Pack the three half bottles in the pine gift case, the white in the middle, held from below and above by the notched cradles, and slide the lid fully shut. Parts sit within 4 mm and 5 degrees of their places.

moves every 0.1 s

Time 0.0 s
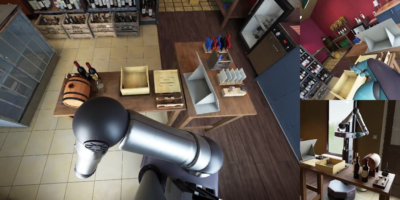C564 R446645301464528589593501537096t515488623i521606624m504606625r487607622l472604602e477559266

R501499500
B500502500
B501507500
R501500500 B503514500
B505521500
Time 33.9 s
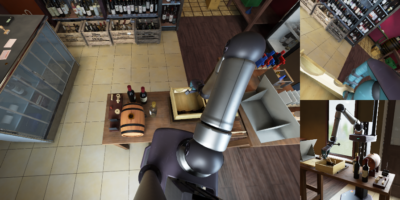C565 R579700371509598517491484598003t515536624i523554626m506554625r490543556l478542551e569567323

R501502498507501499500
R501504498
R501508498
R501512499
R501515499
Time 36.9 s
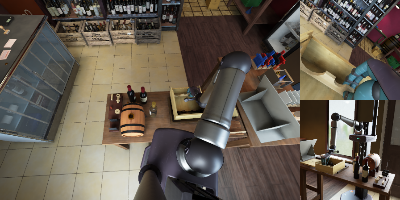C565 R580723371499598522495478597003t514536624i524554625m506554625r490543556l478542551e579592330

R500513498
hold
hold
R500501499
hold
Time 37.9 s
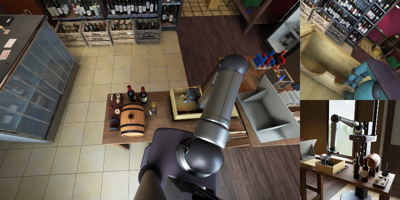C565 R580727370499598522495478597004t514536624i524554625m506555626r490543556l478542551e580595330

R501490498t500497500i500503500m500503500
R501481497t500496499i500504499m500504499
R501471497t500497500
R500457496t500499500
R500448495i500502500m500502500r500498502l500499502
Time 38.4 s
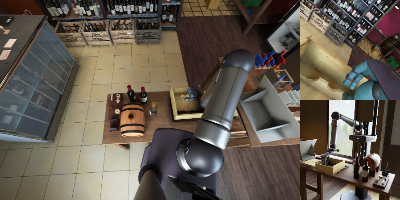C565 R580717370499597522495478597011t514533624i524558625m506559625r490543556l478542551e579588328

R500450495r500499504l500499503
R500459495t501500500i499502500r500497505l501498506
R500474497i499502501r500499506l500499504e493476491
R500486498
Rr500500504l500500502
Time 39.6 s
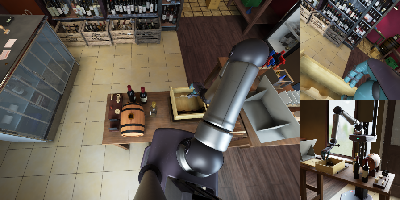C565 R580704368499598522495478597033t515523626i524574628m506568627r490538573l479538561e577573323

Rt500464499i498537497m498535501r497546554l497522547
Rt501471496i497525496m498533498r497562542l491556542
Rr499551517l491560521
Rr500530500l496545498
Rl501517494
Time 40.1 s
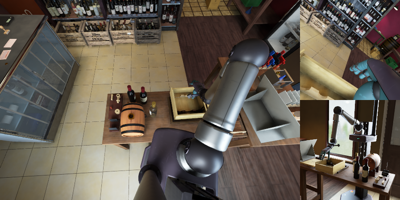C565 R580704369499598522495478597096t515488623i521604625m504605626r487602622l471599605e577573323

Rr500507499l501508496
Rl500504498
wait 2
R498497499498502502500t500510501i500491500m500491499r500491500l500493504
R494495500495505505500i500490500m500489499r500488500l500491505
R490491500490508508500i500495500m500490500r500489500
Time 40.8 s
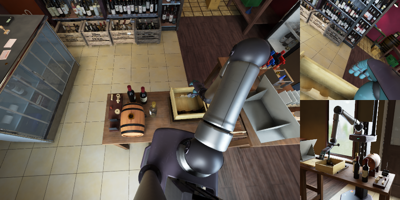C565 R579704369497598519498481598084t515497624i521595625m504597625r487597622l472597606e576572323

R486489500487510511500t499504500i500498500m500495500r500496500
R484486500484512513500t500507501i500497501r500498500
R483486500483513514500t500502500i500497500
R483486500483514514500i500499500
R482487500482514514500
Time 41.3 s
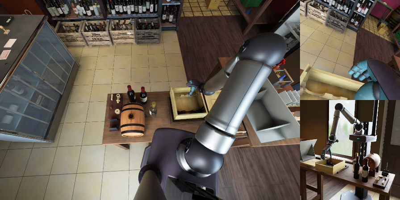C565 R572699368481598500516503599078t515501624i521593626m504594625r487594622l472595607e577564317

R482487499482515513500
R481488499482515513500
R481488499482516512500
R480489499482516512500
R480490499482516511500
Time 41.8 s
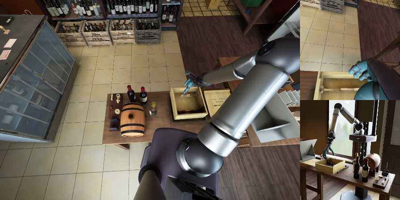C565 R564694368462591483534531589078t515500624i521594626m504594625r487594622l472595607e586562310

R479492499482516510500
R479493499481516510500
R478494498481516509500
R478494498481517509500
R478495498481517508500
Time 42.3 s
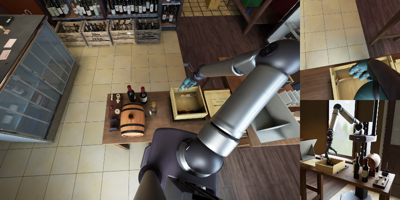C565 R555692367446579471546556569078t515500624i521594626m504594625r487594622l472595607e587564310

R477496498481517507500
R477497498481517506500
R477499498480517506500
R477500498480517505500
R478500498480517505500e491514515
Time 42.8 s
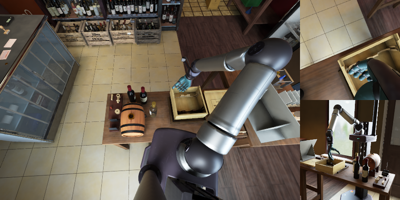C565 R545691366432566466553575539078t515500624i521594626m504594625r487594622l472595607e583567316

R477501497480517504500e491515515
R477502497480517503500
R477503497480517503500
R477504497479517502500
R477505497479516502500
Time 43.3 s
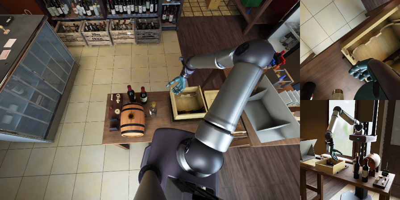C565 R536691366422553467555583504078t515500624i521594626m504594625r487594622l472595607e579573322

R476506496479516501500
R477507496479516501500
R477508496478516500500
R477509497478515500500
R477509497478515499500
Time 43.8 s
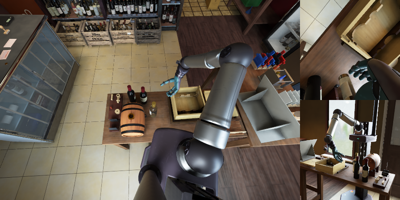C565 R526694365415543471552579468078t515500624i521594626m504594625r487594622l472595607e573581328

R477510497478514499500
R478511496478514498500
R478512496477514498500
R478512496477513497500
R479513497477513497500
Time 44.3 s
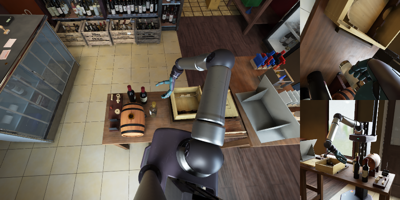C565 R517698364411538475545563436078t515500624i521594626m504594625r487594622l472595607e567593334

R479514497477512496500e487540511
R480514497477512496500e486541510
R480514497476511496500e486544508
R480515497476511496500
R480516497476510495500
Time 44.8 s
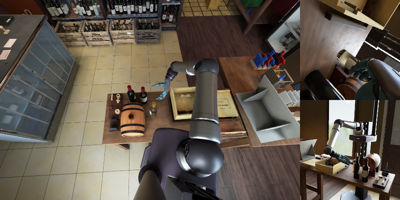C565 R509704364409535477535536414078t515500624i521594626m504594625r487594622l472595607e562608338

R480516497476509495500
R481516497476508495500
R482515497477508495500
R485513497481507496500
R489510497486505497500
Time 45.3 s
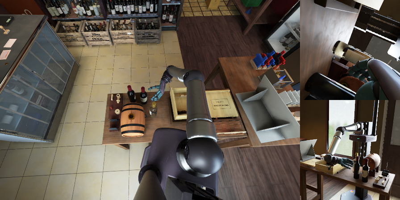C565 R502711363409534476527505404078t515500624i521594626m504594625r487594622l472595607e554627338

R494505498491503499500
R497502498
R499500499499501500500
hold
hold
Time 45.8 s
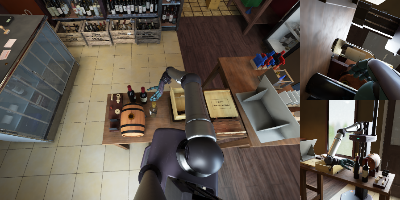C565 R500712363409534476525500403078t515500624i521594626m504594625r487594622l472595607e552633337

hold
hold
hold
R501499498
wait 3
R492501496
R484504494
R476506492
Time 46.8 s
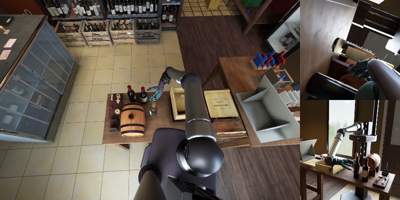C565 R499712363409534477525500403078t515500624i521594626m504594625r487594622l472595607e551632338

R473507491t500506500i500496500m500495500r500495500l501497501
R474507491
R476507492i500496500m500495500r500495500
R484505494t500504500i500499500m500499500l500497501
Rt500511500i500495500m500497500
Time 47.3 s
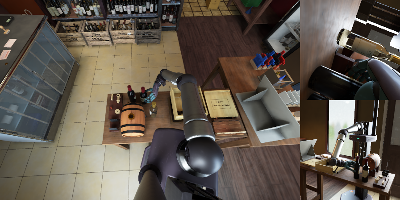C565 R489715360409534476525500403068t515506624i521589626m504589625r487589622l473592608e546634337

Rt499500500i500498500m500499500
Rt500498500
Rt500504500i500495500m500494500r500494500l500494501
Rt500512500i500489500m500488500r500488500l500486501
Ri500489500m500488500r500488500l500487500
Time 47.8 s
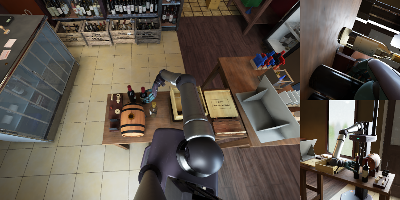C565 R488716360409534477525500403054t515513624i521582626m504582625r487583622l472584610e546634337

Rt500499500l500495499
Rt501514498m500500499r500499500l500502500
Rt502531493i500490498m500498499r500498499l500502500
Rt504543487i499484496m500495498l500499500
Rt503539488i499481496m500491498r501495499l500498500
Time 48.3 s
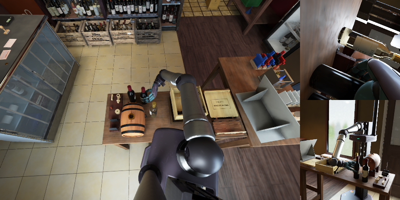C565 R488716360409534477525500403049t515516624i521580625m504581625r487580622l472581609e546634337

Rt503539488i499476495m500486497l500497500
Rl501496500
hold
Rm500488497
hold
R500497499
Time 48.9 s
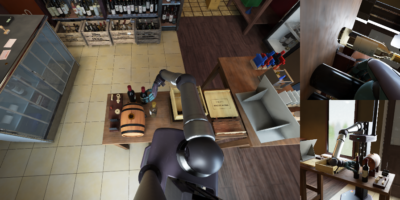C565 R488715360409534477525500403048t516516624i520580625m504579625r488579621l472579609e546634338

R501488499
R501477499
R505467498502500499500
R509461498505500499500t499540487l500498500
R519458498512499498500
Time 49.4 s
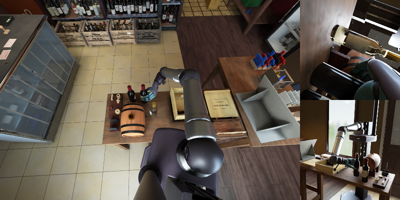C565 R489708360409535477525502403048t518516624i520580625m504579625r488578621l473578609e549624339

R528458498518497497500
R536460497523496496500
R539463496524495495500e527425487
R540467496525495495500t498540487m501488498l500498500
R540470496525494495500
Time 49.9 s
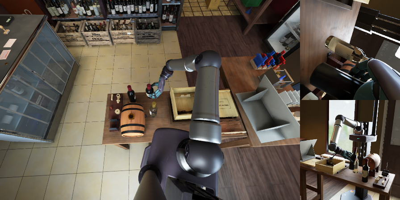C565 R501693359412545485530527408048t518516624i520580625m504579625r488578621l472578609e559594336

R540473496525493494500
R540477496525492493500
R540481497524492493500t497540487
R539484497524492493500
R539487497524491492500
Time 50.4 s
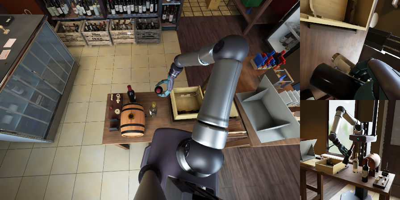C565 R517685359417556494541552425048t516516624i520580625m504579625r488578621l472578609e565572327

R539490497524491491500
R540494497523490491500
R540498496522490490500
R540502497522490490500e505477481
R539505497522490489500e504481483
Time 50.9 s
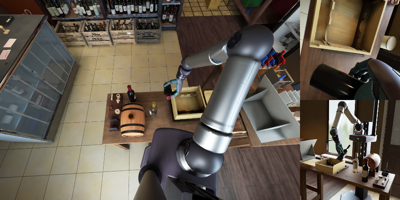C565 R532684359425566503557566451048t516516624i520580625m504579625r488578621l472578609e566559318

R539508497522489489500
R539511496521489488500
R538515496520489487500
R538519496520489486500
R537521497519489486500
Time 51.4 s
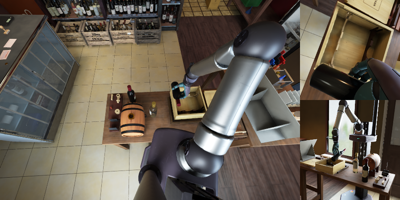C565 R547690358436575513573566480048t515516624i520580625m504579625r488579621l472579609e566555314

R534523497518490487500t498539487i500477496l501496500
R527523496513492490500
R517521496509495493500
R509514497
hold
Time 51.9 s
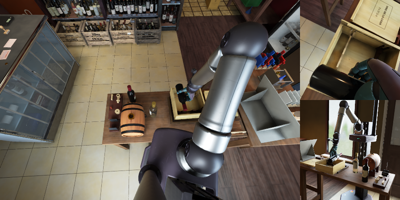C565 R557699358444580520582558499048t514516624i521580626m504579625r488579621l472579609e560558319

R502502499
hold
hold
hold
R501503498
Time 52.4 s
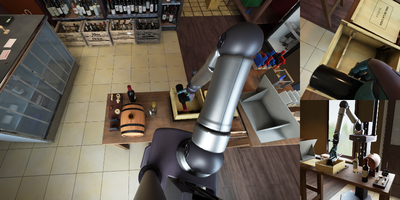C565 R557700358444581521582557499048t514516624i521580626m504579625r488579621l472579609e560559319

R500508497501501499500
R500516497
R500523498
R500528500
R501529501
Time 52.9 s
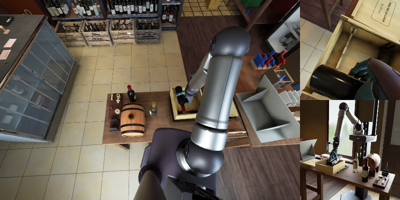C565 R557708358445581522583556499048t514516624i521580626m504579625r488579621l472579609e557565324

R501528501501500500500
R501527499502500500500
R501526497505500500500
R501525495507500500500t500540487m501488497r500495500
R501523495508500501500
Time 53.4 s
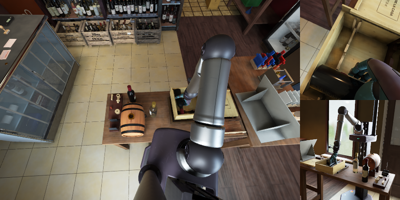C565 R557720358445579526582557502048t514516624i521580626m504579625r487579622l472579609e556575331

R501520495508500501500e494526512
R501515497e494520509
R501510498504500500500e495515506
Re497509503
hold
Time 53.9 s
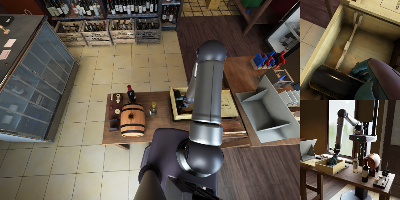C565 R557725357444577531582557506048t514516624i521580626m505579625r487579622l472579609e554583334

R501499498501500500500
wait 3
R501500499t500531492i500483497m500491498r500496499l500497501
Rt500511499i500494500m500497500r500499500l500499500
R501499499t500499500i500501500m500501500r500501500l500501500
Rt500497500i500503500m500503500r500504500l500503500
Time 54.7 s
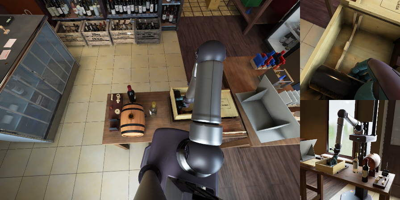C565 R558725358444577531582557506051t515514625i521580626m504580626r487579622l472580609e554583334

Rt500496500i500505500m500505500r500506500l500505500
Rt500492500i500508500m500508500r500509500l501505500
Rt500494500i500505500m500505500r500510500
Rt500497500i500499500m500505500r500510500l500503500
Rt501498500m500504500r500510500
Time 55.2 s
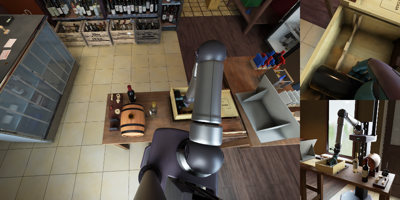C565 R558725358445577531582557506061t515510625i521587626m504585625r488583621l473586609e554583334

Rm499500500r500505500
R501499499t501503500i500501500m500499500r500502500
R504491499t501508500i500499500m500497500l500499500
R509481499t500510499i500498500m500497500
R514469499t500497500i500499500m500499500
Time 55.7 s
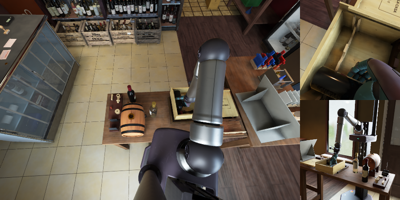C565 R559722357445577531582557506051t515517624i521583626m504584625r488585621l473586609e555581333

R518460500t499489500i500504500m500505500r500504500l500504500
R520455500t500482500i500510500m500511500r500509500l500507499
R519454501501499500500t500488500m500509500
R515459501503497501500l500504498
R509466502506494502500
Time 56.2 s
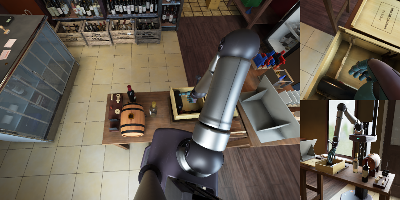C565 R566705358444576532582557508078t515500625i521593626m504593625r488594621l473593608e564565323

R502474502510490504500
R495480504515486505500e532494482
R489485504517484506500
R485487504518483506500
R482488504519483506500
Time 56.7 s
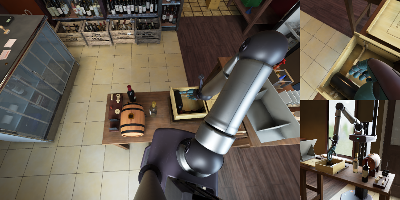C565 R562698360433566534574558534078t515500625i521593626m504593625r488594621l473591608e576562316

R478489504519483506500
R475490504519483506500
R471491505518483507500
R467492505518482507500
R462493505518482507500
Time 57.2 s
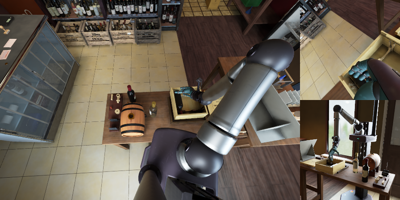C565 R551694363420552531558551564078t515500625i521593626m504593625r488594621l473591608e584567315

R458495505518482507500
R454496505517482507500e503527515
R450498505516481507500
R445500505515480507500
R442502505515480507500
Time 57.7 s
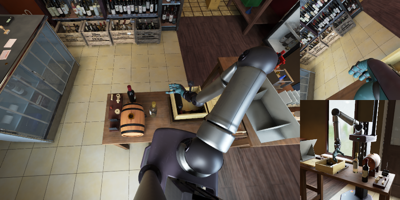C565 R532692365409538519534539586078t515500625i521593626m504593625r488594621l473591608e586578321

R440504505514479506500
R438505505514479506500
R437506505514479506500
R436507504513479507500
R436508504513479506500
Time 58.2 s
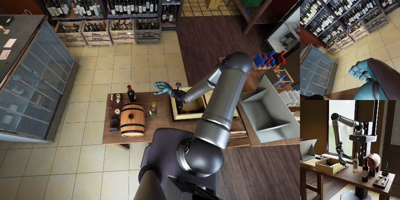C565 R507694366404529498505523597078t515500625i521593626m504593625r488594621l473591608e581591329

R436509503513479506500
R436510503513478506500
R438510503512479506500
R442510502511480505500
R452508502510484504500
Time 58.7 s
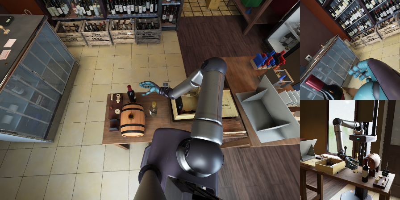C565 R483698367406523475475506597078t515500625i521593626m504593625r488594621l473591608e568605336

R463506501508488503500
R478503500505493502500
R489501499
hold
hold
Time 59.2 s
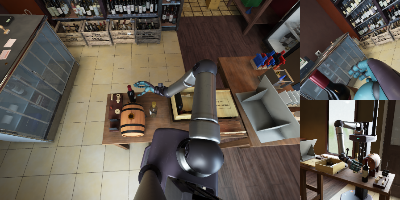C565 R475700367408523468467500594078t515500625i521593626m504593625r488594621l473591608e561610338

hold
R495507497500500501500
R490514494
R484521492
R482524491
R482524491
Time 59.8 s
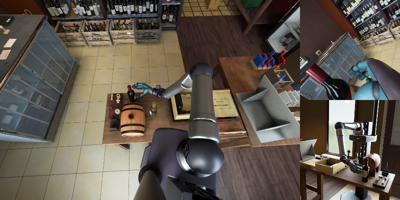C565 R471705366408522468467500594078t515500625i521593626m504593625r488594621l473591608e558616339

R482524491t500504500i500497500m500495500r500494500l499499501
R483522492
R485519493t500504500m500495500
R489512495t500503500i500497500
Rt500503500i500500499
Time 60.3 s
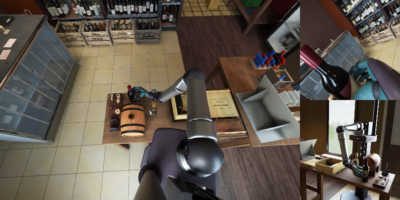C565 R465714363408522468467500594070t515504625i521590626m504588625r488588621l472590609e553625339

Rt500514500i500494500m500496500
R500500498t500504500i500499500m500498500
Rt500498500i500499500m500501500
Rt500506500i500490500m500490500r500488500l500488500
Rt500510500i500489500m500488500l500487500
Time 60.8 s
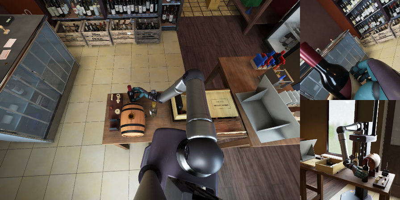C565 R464714363408522468467500594061t515509625i521586626m504585625r488586621l473588609e553626339

Rt500510500i500488500m500488500r500488500l500489500
Rt500504499i500498499m500499499r500499500l500498500
Rt501521496i500493498m500497498r500498500
Rt503537490i500486497m500494497r500497499
Rt503540489i500482497m500490498r500495499
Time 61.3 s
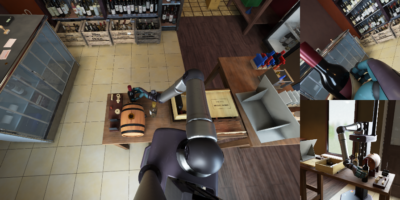C565 R464714363408522468467500594049t515515624i521579625m504580625r487579622l473578609e553626339

Rt503540488i499478496m500486498l500497500
Rl500496500
Rm500486497
hold
hold
R501489499
